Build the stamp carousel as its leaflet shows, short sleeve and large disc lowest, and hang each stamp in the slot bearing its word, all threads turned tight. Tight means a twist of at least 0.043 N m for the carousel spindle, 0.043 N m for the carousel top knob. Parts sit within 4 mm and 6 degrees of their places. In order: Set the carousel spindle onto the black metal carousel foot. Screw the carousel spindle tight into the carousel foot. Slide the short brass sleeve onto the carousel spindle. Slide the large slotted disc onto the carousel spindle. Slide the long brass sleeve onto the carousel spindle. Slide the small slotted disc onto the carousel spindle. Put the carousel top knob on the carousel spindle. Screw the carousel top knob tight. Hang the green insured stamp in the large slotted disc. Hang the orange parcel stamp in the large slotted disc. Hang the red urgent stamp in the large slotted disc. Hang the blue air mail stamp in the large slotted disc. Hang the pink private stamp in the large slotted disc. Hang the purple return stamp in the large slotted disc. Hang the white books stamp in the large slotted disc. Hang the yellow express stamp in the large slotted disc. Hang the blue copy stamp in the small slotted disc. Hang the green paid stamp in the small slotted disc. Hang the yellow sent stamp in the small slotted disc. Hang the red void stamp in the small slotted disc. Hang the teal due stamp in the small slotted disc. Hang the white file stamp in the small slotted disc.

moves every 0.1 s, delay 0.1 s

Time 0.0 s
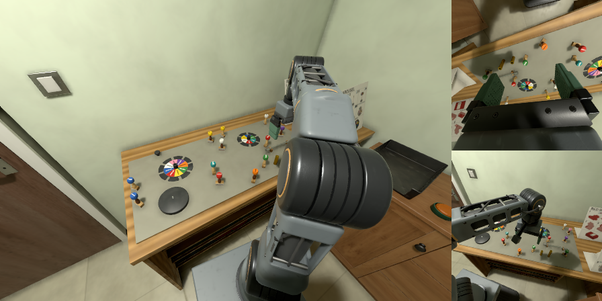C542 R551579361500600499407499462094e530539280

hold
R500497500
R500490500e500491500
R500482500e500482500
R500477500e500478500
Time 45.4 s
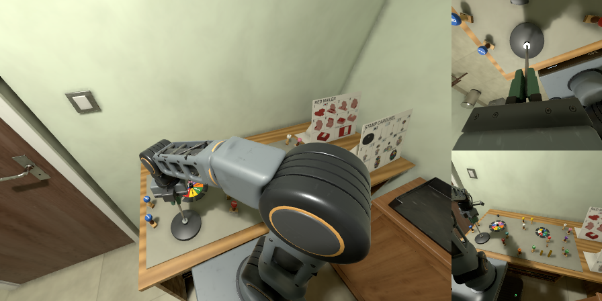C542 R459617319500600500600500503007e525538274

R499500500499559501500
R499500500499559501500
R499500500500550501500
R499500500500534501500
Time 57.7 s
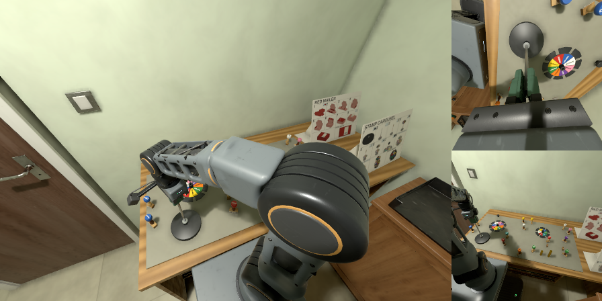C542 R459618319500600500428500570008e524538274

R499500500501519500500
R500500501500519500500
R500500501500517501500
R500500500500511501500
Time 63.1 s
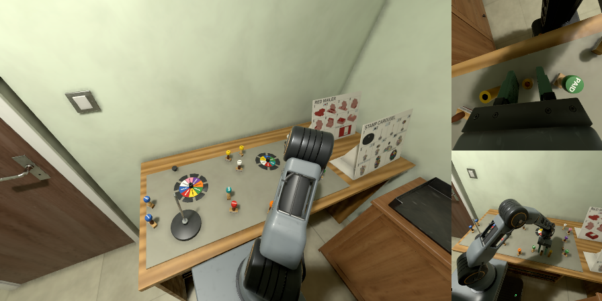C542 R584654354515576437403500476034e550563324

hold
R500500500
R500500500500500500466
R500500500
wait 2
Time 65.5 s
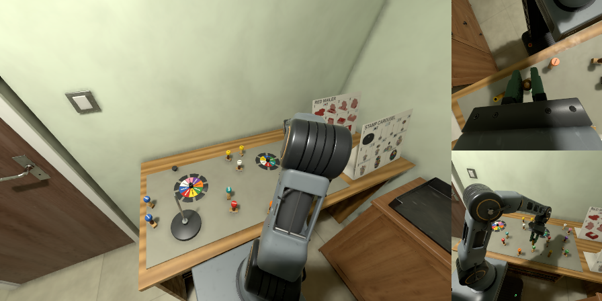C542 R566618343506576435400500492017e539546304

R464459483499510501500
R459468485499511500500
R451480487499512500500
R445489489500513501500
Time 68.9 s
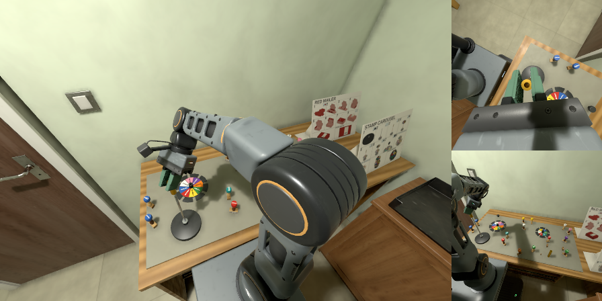C542 R457596316466576445415500552017e523539278

R500504500
R500505500
R500505500
R500505500
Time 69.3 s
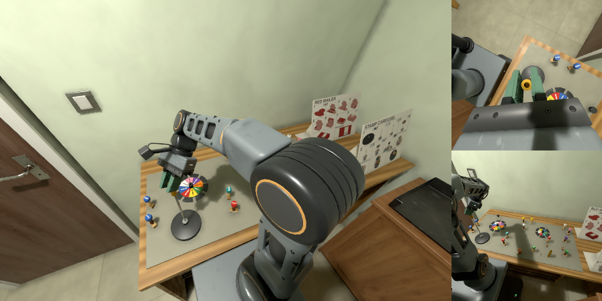C542 R457598316466576445415500552017e523539278

R500505500
R501504500
R500505500
R500503500
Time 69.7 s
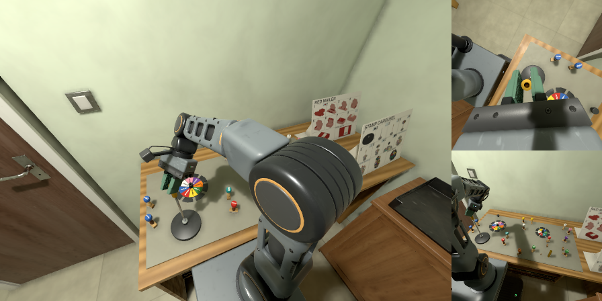C542 R457600316466576445415500552017e523539278

hold
R500500500
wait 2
R500504500500500500506
R500509500
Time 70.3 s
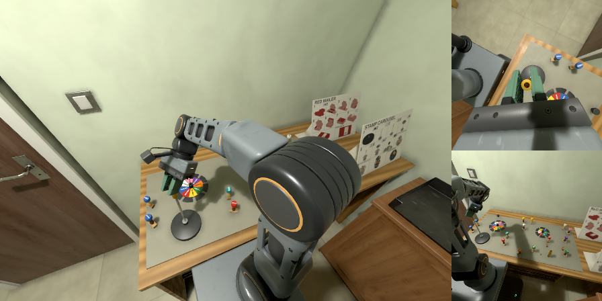C542 R457601316466576445415500552017e523539278

R500516500497500502500
R500521500493500505500
R499523500489500507500
R499524500486500509500
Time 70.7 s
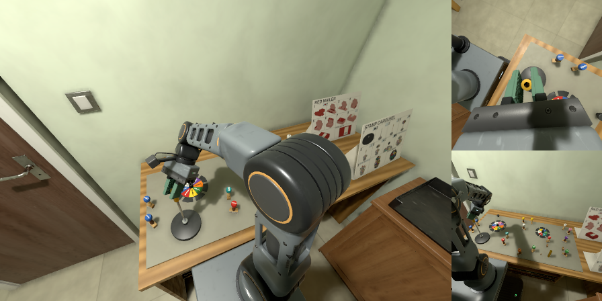C542 R457608316464572441415500552017e521539282

R500525500484500510500
R500525501485500509500
R500526500488500508500
R500527500491500506500
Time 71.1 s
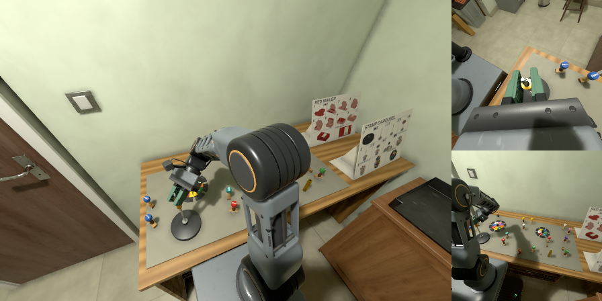C542 R457619316455552427415500552016e515543294

R499529501495500503500
R500531500
R500532500
R500530501
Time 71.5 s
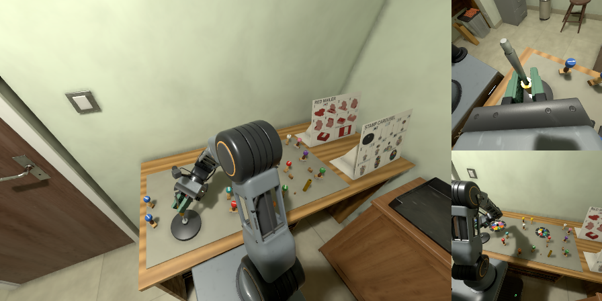C542 R457632316453542423415500552016e509548305

R500525500
R500519500
R500512500
R500506500500500500518
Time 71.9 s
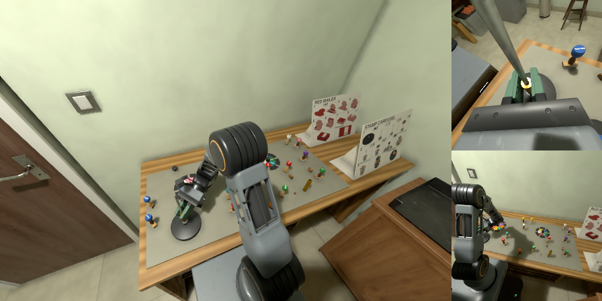C542 R457643316453542423415500552016e505553311

R500502500
hold
hold
hold
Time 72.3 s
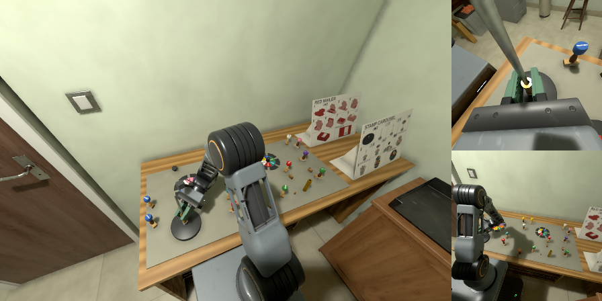C542 R457645316453542423415500552022e505554313

R500500500
hold
hold
R502498504
R505496508
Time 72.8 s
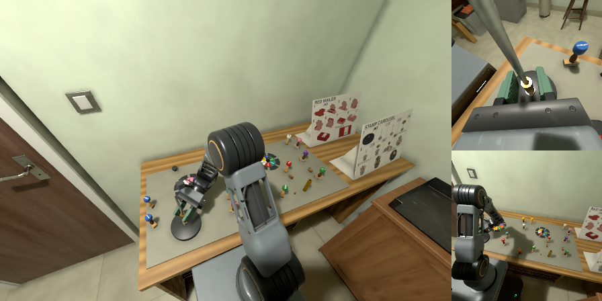C542 R457645316453542423415500552034e505554313

R507493516501500499500
R507492524503500498506
R504494536506500496500
R499497546509500494500
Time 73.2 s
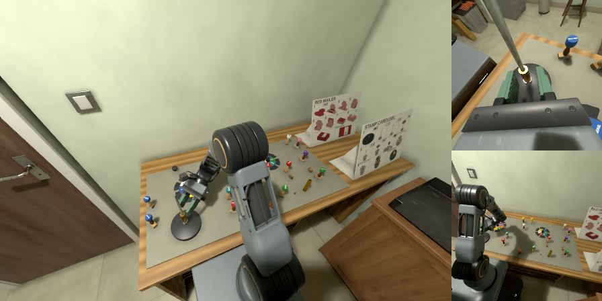C542 R460642325454546424415500552034e507554314

R495500555512500492500
R492501559515500491500
R491502559515500491500
R492502555514500492500
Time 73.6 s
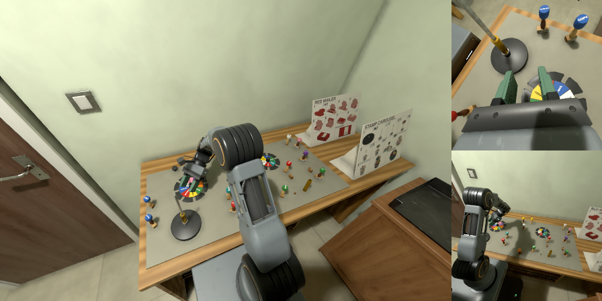C542 R457642349461565435415500552040e506558319

R494501542511500494500
R496500526507500496500
R498500512504500498500
R499501504
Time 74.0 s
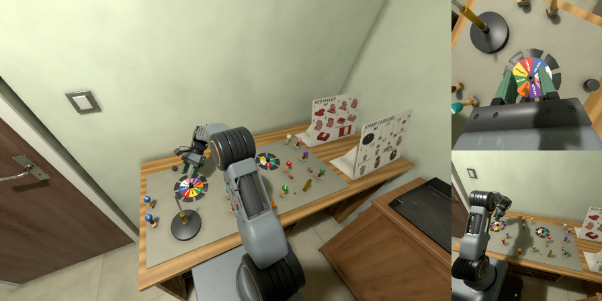C542 R455642365467576444414500551040e504564325

hold
hold
R499508498
R499516497
